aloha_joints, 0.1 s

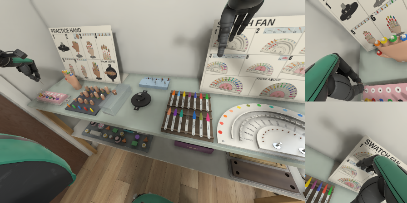R joints 111 17 -69 83 -120 97 -121, 602 4 257, 0 0 -100, 100 0 0, 96, tips 15 -12 123, 21 106 124, 4 106 125, -13 107 122, -28 104 102. L joints 41 113 -50 68 111 -37 -6, 378 804 133, -2 19 -98, -84 -54 -8, 0, tips 16 -36 125, 16 -52 126, 7 -44 70, -10 -41 61, -21 -40 55. Torso joints 162. Camera 181 37 403, 61 35 -71, 40 -91 -10
[0.720, 1.972, -0.873, 1.189, 1.940, -0.654, -0.111, 0.00, 0.016, -0.036, 0.125, 0.016, -0.052, 0.126, 0.007, -0.044, 0.070, -0.010, -0.041, 0.061, -0.021, -0.040, 0.055, 1.933, 0.293, -1.203, 1.450, -2.090, 1.691, -2.109, 1.00, 0.015, -0.012, 0.123, 0.021, 0.106, 0.124, 0.004, 0.106, 0.125, -0.013, 0.107, 0.122, -0.028, 0.104, 0.102, 0.162]

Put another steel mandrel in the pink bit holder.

[0.662, 1.868, -0.864, 1.062, 1.885, -0.612, -0.069, 0.00, 0.017, -0.042, 0.123, 0.016, -0.053, 0.125, 0.007, -0.044, 0.070, -0.010, -0.041, 0.061, -0.021, -0.040, 0.055, 1.933, 0.294, -1.203, 1.450, -2.089, 1.691, -2.110, 1.00, 0.015, -0.012, 0.123, 0.021, 0.106, 0.124, 0.004, 0.106, 0.125, -0.013, 0.107, 0.122, -0.028, 0.104, 0.102, 0.162]
